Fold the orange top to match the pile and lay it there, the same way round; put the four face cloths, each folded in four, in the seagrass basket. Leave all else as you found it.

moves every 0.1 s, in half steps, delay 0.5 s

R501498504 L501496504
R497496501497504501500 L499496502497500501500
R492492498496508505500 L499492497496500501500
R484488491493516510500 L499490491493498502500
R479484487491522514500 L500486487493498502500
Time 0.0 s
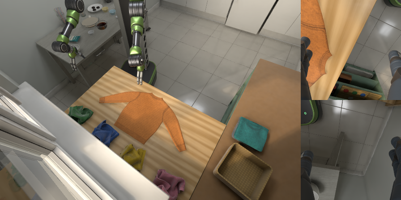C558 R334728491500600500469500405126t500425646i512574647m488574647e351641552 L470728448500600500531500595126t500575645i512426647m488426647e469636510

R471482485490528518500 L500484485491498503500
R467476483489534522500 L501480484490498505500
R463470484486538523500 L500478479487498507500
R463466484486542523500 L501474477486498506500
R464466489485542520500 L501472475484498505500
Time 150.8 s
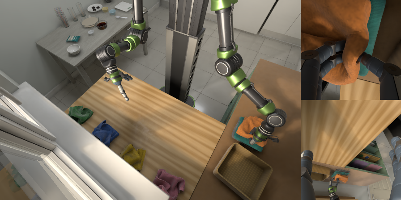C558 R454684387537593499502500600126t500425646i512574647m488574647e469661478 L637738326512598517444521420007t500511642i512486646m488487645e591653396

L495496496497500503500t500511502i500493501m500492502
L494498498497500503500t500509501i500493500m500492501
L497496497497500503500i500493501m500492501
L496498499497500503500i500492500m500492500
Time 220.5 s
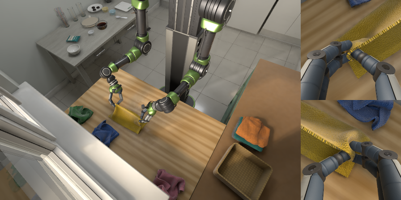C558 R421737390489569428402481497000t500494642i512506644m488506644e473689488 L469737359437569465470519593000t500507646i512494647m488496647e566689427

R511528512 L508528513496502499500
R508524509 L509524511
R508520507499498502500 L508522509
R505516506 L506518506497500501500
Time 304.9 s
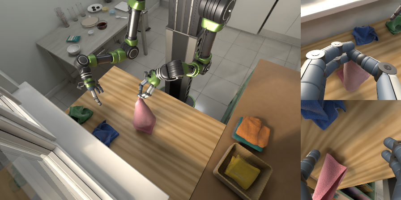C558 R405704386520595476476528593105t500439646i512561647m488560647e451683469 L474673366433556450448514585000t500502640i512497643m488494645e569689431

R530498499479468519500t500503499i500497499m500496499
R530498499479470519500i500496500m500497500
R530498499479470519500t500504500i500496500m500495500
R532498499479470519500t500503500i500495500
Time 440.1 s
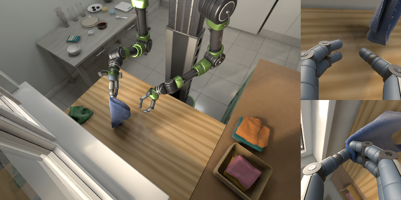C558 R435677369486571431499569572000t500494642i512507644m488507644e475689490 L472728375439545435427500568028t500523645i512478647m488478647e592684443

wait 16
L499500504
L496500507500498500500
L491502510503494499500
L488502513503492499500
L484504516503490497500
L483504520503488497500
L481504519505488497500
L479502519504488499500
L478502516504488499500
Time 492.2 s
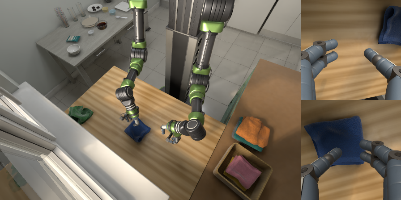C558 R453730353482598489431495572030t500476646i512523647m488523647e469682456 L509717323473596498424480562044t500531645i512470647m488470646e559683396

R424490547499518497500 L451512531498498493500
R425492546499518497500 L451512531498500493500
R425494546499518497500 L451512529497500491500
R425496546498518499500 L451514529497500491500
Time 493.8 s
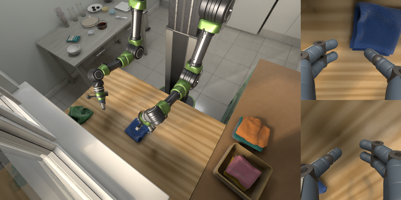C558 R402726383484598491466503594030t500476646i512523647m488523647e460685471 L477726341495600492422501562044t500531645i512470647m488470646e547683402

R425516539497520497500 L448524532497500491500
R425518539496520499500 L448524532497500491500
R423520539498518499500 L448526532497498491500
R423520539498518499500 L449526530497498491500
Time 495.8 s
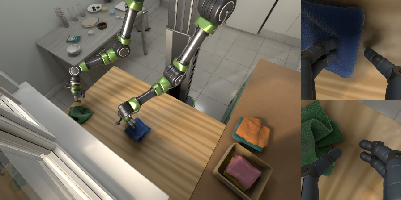C558 R352739407485599492509509599030t500476646i512523647m488523647e438679470 L448750357517597486424523561044t500531645i512470647m488470646e524674401

hold
R505496497 Lm500500501
hold
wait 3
L506502500499500497500t500499500i500502499m500502499
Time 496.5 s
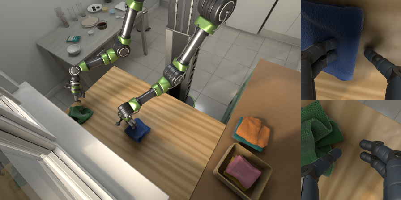C558 R352739408485599492509509599030t500476646i512523647m488523647e438679470 L448751357517597486424522561044t500531645i512470647m488470646e523674400

L511502499497500497500t500493499i500506499m500506499
L511504497497500495500t500486496i500511497m500511497
L511504497t500485496i500512497m500512497
L507502498499500497500t500482494i500515496m500515496
L507500498t500485495i500515497m500515496
L507500498497500497500t500488496i500513497m500513497
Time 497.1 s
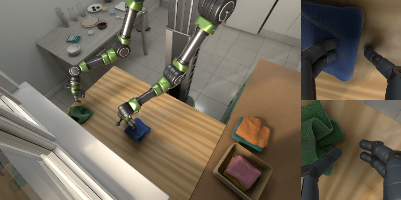C558 R352739407485599492509509599030t500476646i512523647m488523647e438679470 L448751357518597486424523561044t500531645i512470647m488471647e523674400

L509500499t500491497i500511497m500511497
L509502497497500497500t500491497i500510497m500511497
L509504497497500497500
L509504497497500495500t500490497i500510497m500511497
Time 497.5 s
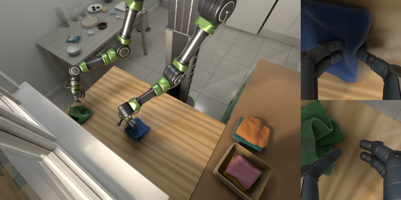C558 R352739407485599493509509599030t500476646i512523647m488523647e438679470 L450752357520597484424525560017t500516641i512481644m488482644e523674400

L508504496495500494500
L508502496494500492500t500489496i500511497m500511496
L508504496491500489500t500488496m500512496
L508504496488500484500t500488495i500512496
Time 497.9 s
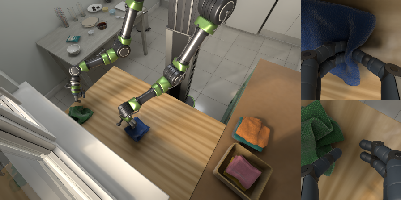C558 R352739407485599492509509599030t500476646i512523647m488523647e438679470 L450752356521596483425527560005t500510640i512487643m488488643e523674401

L508504496485500481500
L507504498481500475500t500488495m500513495
L507504498479500474500
L506502500483500480500i500513495
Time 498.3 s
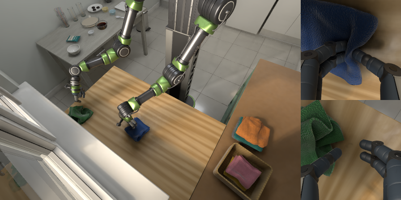C558 R352739407485599492509509599030t500476646i512523647m488523647e438679470 L451752356524595481426531559005t500510641i512488644m488488644e522673401

L506502500t500488495
Lm500514494
L504502499499500497500t500488495
hold
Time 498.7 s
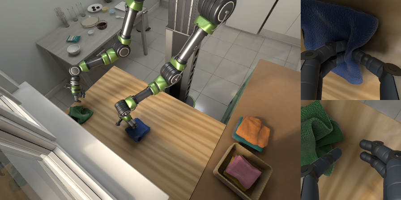C558 R352739407485599492509509599030t500476646i512523647m488523647e438679470 L452752355534590473429543556004t500509641i512488645m488488645e518671401

hold
hold
L504500499
Li500514494
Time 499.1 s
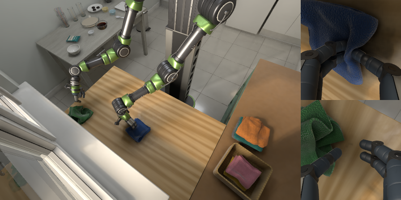C558 R352739407485599492509509599030t500476646i512523647m488523647e438679470 L452752355541585467434553553004t500509641i512488645m488488645e514668401

Lt500488494
L504496499501500503500
L504488499503500505500
L507480498504498508500
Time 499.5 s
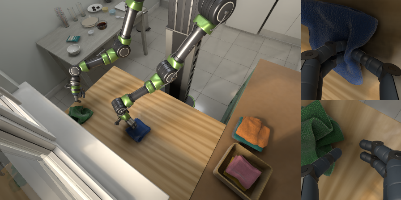C558 R352739407485599492509509599030t500476646i512523647m488523647e438679470 L452752355542584467434554553004t500509641i512488645m488488645e514668401

L507470498505498510500
L508462496505496512500
L510456495506496514500
L513452493507496517500
L517448493509496519500m500514494
L519442491510494520500
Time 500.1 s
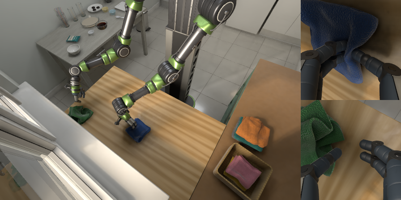C558 R352739407485599492509509599030t500476646i512523647m488523647e438679470 L452751355540586468432551553003t500509641i512488645m488488645e516669402

L524440491512494523500t500487494
L526436489512492523500i500513495
L531434487510490522500
L538432485507486519500i500513495m500514494
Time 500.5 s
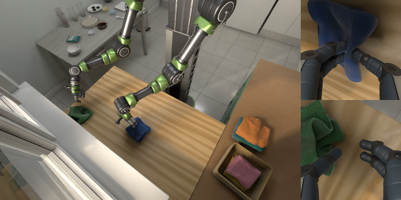C558 R352739407485599492509509599030t500476646i512523647m488523647e438679470 L453744354533590472427543553003t500509641i512488645m488488645e522673403

L545432485505482518500
L552432483505480518500
L561434479505480518500
L568436477505482516500
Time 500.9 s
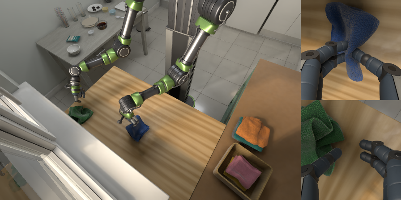C558 R352739407485599492509509599030t500476646i512523647m488523647e438679470 L457734352522595479421530553003t500509642i512489645m488489645e529678403

L572438477503482516500
L575444475503480516500t500486493
L575450475503480516500
L575460475504480514500
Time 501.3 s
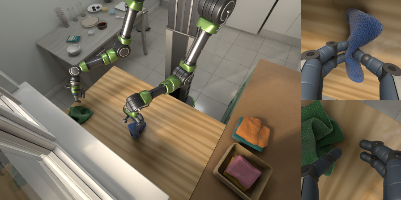C558 R352739407485599492509509599030t500476646i512523647m488523647e438679470 L463723349513598484413519546003t500510642i512490645m488489645e537681404

L573468475503480509500
L573474475503480505500i500512495
L573476475502478501500
L573478475503478499500
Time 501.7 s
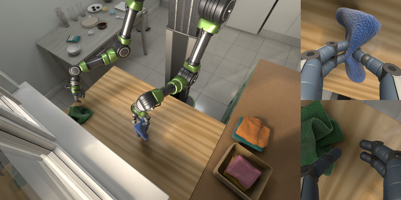C558 R352739407485599492509509599030t500476646i512523647m488523647e438679470 L475713345505599487407509536003t500510642i512490645m488489645e544683405

L574478473501478496500
L576478471501478496500
L579480470501478496500
L581480469503478497500
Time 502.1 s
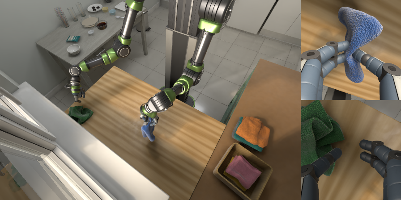C558 R352738407485599492509509599030t500476646i512523647m488523647e438679470 L487708341500599489403503526003t500510642i512490645m488489645e550685407

L581482469503480497500
L581482469501478496500
L581484469501478498500
L569486474501482498500
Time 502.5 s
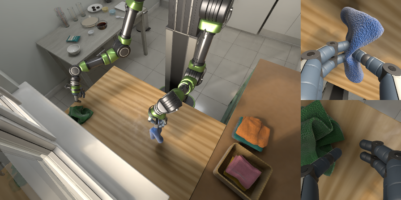C558 R352739407485599492509509599030t500476646i512523647m488523647e438679470 L499704336503600491401504513003t500510642i512490645m488489645e554686407

L545492485
hold
hold
hold
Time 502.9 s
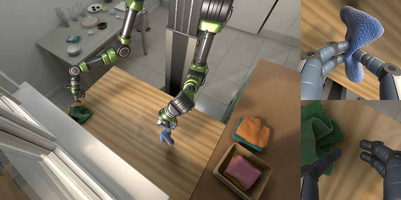C558 R352738407485599493509509599030t500476646i512523647m488523647e438679470 L512701331506600493400506501003t500510642i512490645m488489645e556686405

hold
L528494490501492498500
L555490479501484498500
L577488470501480498500
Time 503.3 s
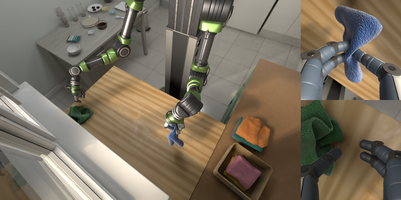C558 R352738407485599493509509599030t500476646i512523647m488523647e438679470 L519700328507600494400506495003t500510642i512490645m488489645e558685404

L583488469503478499500
L585490470503478499500
L585492470503478497500
L583494469501478496500
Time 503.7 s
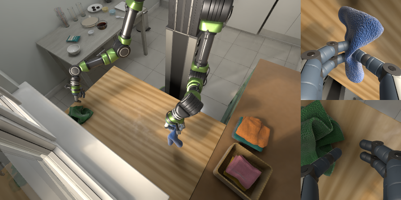C558 R352739407485599493509509599030t500476646i512523647m488523647e438679470 L521700327507600494400507493002t500510642i512490645m488489645e558685404

L583494469501478496500
L581496469501480496500
L583496469501480496500
L580498471503482497500
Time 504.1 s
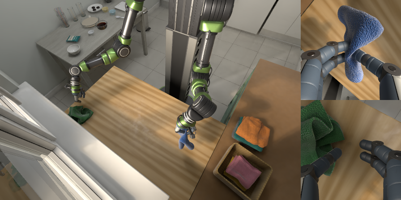C558 R352738407485599493509509599030t500476646i512523647m488523647e438679470 L534698322509600496402508481002t500510642i512491645m488489645e561685401

L580498471503482499500
L580500471503482499500
L582498471503482499500
L582498471503482497500
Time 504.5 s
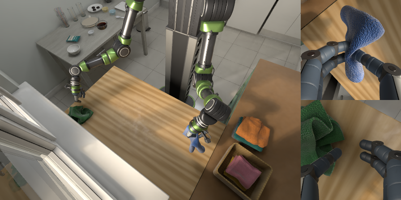C558 R352738407485599493509509599030t500476646i512523647m488523647e438679470 L548698316511599498405510470002t500509642i512491645m488489645e564684398

L582498473503484497500m500514494
L580498471503484497500
L580498471503484497500
L580498471503484497500
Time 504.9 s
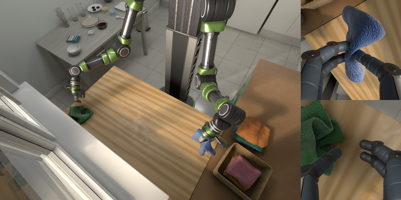C558 R352738407485599493509509599030t500476646i512523647m488523647e438679470 L561698311512599501409511460002t500509642i512491645m488489645e568682394

L580500473503484497500
L580498473503484499500
L580498473503484499500
L582498473501482498500
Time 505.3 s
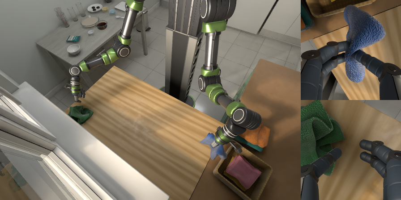C558 R352738407485599493509509599030t500476646i512523647m488523647e438679470 L575698306513599505413513452002t500509642i512491645m488489645e572680389

L582498473501482496500
L580498473503484497500
L577498474503484497500
L573498475503486497500
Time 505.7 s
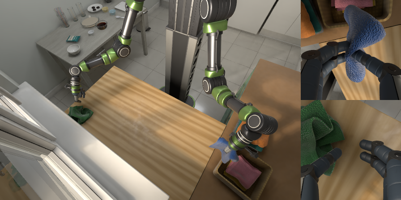C558 R352738407485599493509509599030t500476646i512523647m488523647e438679470 L588698301513599508418515445002t500509642i512491645m488489645e577677383

L567498479501486498500
L561498479501488498500
L553498483501488498500
L548498486503490499500
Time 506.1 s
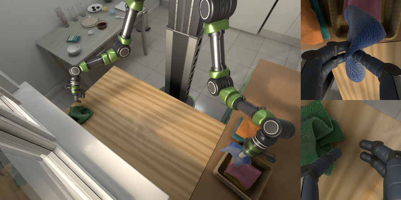C558 R352738407485599493509509599030t500476646i512523647m488523647e438679470 L601698296514598511424517438002t500509642i512491645m488489645e582673378

L542496488501492498500
L535498490501492498500
L530498491
hold
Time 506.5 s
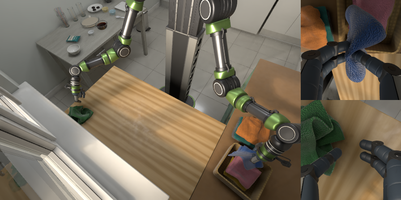C558 R352738407485599493509509599030t500476646i512523647m488523647e438679470 L612698292514598513429519432002t500509642i512491645m488489645e588669373

L511498499500498500500
hold
hold
hold
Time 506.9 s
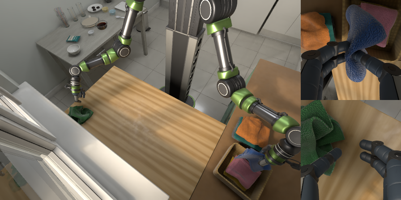C558 R352738407485599493509509599030t500476646i512523647m488523647e438679470 L619698289514598515433520429002t500509642i512491645m488489645e591665370

hold
hold
L497496503
hold
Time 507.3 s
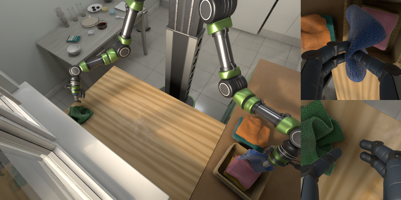C558 R352738407485599493509509599030t500476646i512523647m488523647e438679470 L621698289514598515433520428002t500509642i512491645m488489645e593664369

hold
L499498504
hold
hold
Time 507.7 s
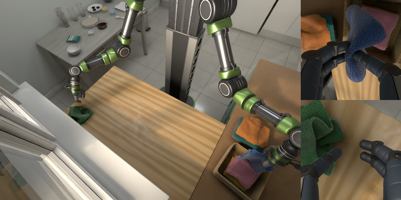C558 R352738407485599493509509599030t500476646i512523647m488523647e438679470 L621698289514598515433520428002t500509642i512491645m488489645e593664369

hold
L500500506501500498500
L501504509503498497500
L505508512504498495500
L506512514506498495500
L507516517506500494500
L509520519506500494500
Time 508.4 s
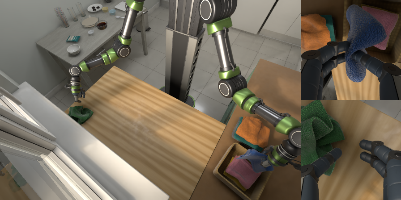C558 R352738407485599493509509599030t500476646i512523647m488523647e438679470 L621698289514598515433520428002t500509642i512491645m488489645e592664369

L510522520506500494500
L510522520506500494500t500486494
L511522518506500495500
L511522518506500495500
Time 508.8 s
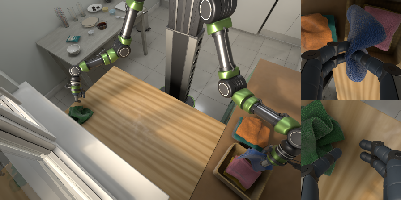C558 R352738407485599493509509599030t500476646i512523647m488523647e438679470 L622699290516597517434523428002t500509642i512491645m488489645e592664370

L512522516506500495500i500512495
L512520516504498495500m500515494
L512522516504498495500
L512522516504500495500
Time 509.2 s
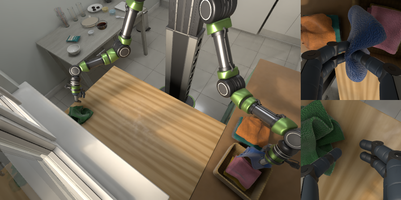C558 R352738407485599493509509599030t500476646i512523647m488523647e438679470 L623703293519596521435528429002t500509642i512491645m488489645e591666371

L512522514506500495500t500486493i500513494
L510520514506500495500
L509516511
L506512508501500496500
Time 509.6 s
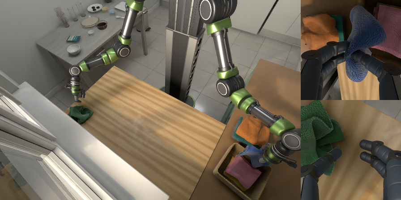C558 R352738407485599493509509599030t500476646i512523647m488523647e438679470 L625707295522595524436532430002t500509642i512490645m488489646e591666372

L503510503
L498510499
L492512493497500501500
L488516490497500503500
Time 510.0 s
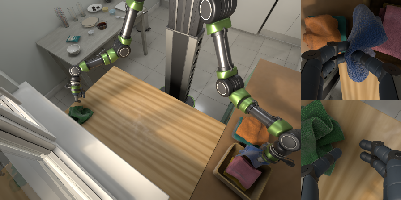C558 R352738407485599493509509599030t500476646i512523647m488523647e438679470 L627711298524593527437536431002t500509642i512490645m488489646e591667373

L485518487496500505500
L484522484494500505500
L480522483494498505500
L479522481492498506500
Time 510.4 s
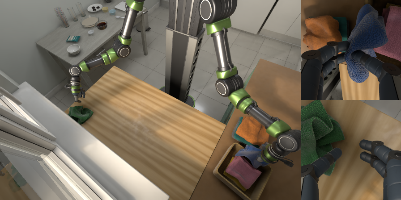C558 R352738407485599493509509599030t500476646i512523647m488523647e438679470 L628713298525593527437537432002t500509642i512490645m488489646e591667373

L479520481491500508500
L479520479489500507500
L479520481491500508500
L479520479491500508500m500515493
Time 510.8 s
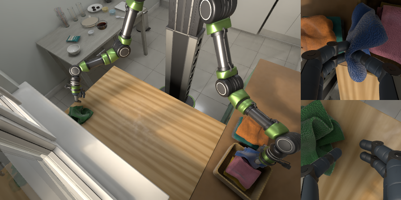C558 R352738407485599493509509599030t500476646i512523647m488523647e438679470 L626717296523594526436535431002t500509642i512490645m488489646e591667373

L479518479491500508500
L479516479489500509500
L479514481489500509500
L479514481489500509500
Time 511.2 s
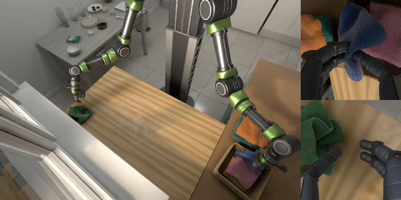C558 R352738407485599493509509599030t500476646i512523647m488523647e438679470 L622720292520596522435529430002t500509642i512491645m488489646e590667372

L479514481489498509500
L481512481489498509500t500485493
L481512481489498509500
L481512481489500509500
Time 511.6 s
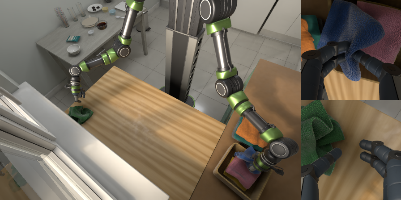C558 R352738407485599493509509599030t500476646i512523647m488523647e438679470 L619724288516597517434523428002t500509642i512491645m488489646e590666371

L481512481491500510500
L481514481491500510500
L481514481489500509500
L481518481489500509500
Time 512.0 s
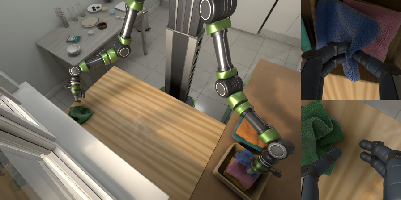C558 R352738407485599493509509599030t500476646i512523647m488523647e438679470 L615727284510599511433515427002t500509642i512491645m488489646e589666371

L483520482489500509500
L482522484489500509500
L484520484489500509500
L487520488491500508500
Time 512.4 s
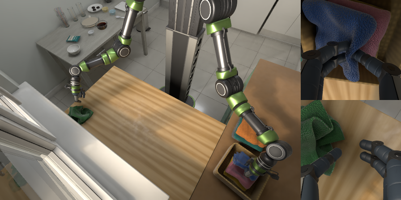C558 R352738407485599493509509599030t500476646i512523647m488523647e438679470 L612729281505600506433508426002t500509643i512491645m488490645e590666371

L488516490494500506500
L492512493494500505500
L494508498
hold
